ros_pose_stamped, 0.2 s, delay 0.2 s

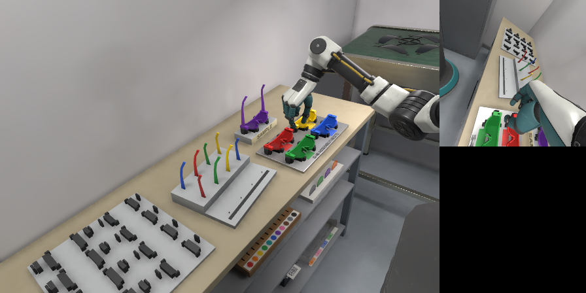R 498 -425 176, -3 -6 -100, 46 89 -7, 12, tips 15 28 124, 15 66 125, 6 43 74, -10 40 66, -22 39 59. Base. Camera 172 405 697, 51 -65 -56, -82 -57 -9
pose: {position: {x: 0.4981, y: -0.4247, z: 0.1756}, orientation: {x: -0.235, y: -0.971, z: 0.032, w: 0.008}}
gripper: {position: 0.0120}
thumb: {thumb_x: 0.0149, thumb_y: 0.0275, thumb_z: 0.1241}
index: {index_x: 0.0153, index_y: 0.0657, index_z: 0.1251}
middle: {middle_x: 0.0062, middle_y: 0.0434, middle_z: 0.0738}
ring: {ring_x: -0.0099, ring_y: 0.0401, ring_z: 0.0659}
little: {little_x: -0.0216, little_y: 0.0390, little_z: 0.0592}
base: {forward: 0.0000, left: 0.0000, turn_left: 0.000}

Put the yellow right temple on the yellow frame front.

pose: {position: {x: 0.4973, y: -0.4230, z: 0.1771}, orientation: {x: -0.235, y: -0.971, z: 0.032, w: 0.008}}
gripper: {position: 0.0135}
thumb: {thumb_x: 0.0145, thumb_y: 0.0260, thumb_z: 0.1244}
index: {index_x: 0.0150, index_y: 0.0669, index_z: 0.1253}
middle: {middle_x: 0.0061, middle_y: 0.0434, middle_z: 0.0743}
ring: {ring_x: -0.0100, ring_y: 0.0400, ring_z: 0.0664}
little: {little_x: -0.0214, little_y: 0.0391, little_z: 0.0594}
base: {forward: 0.0013, left: -0.0065, turn_left: 0.019}
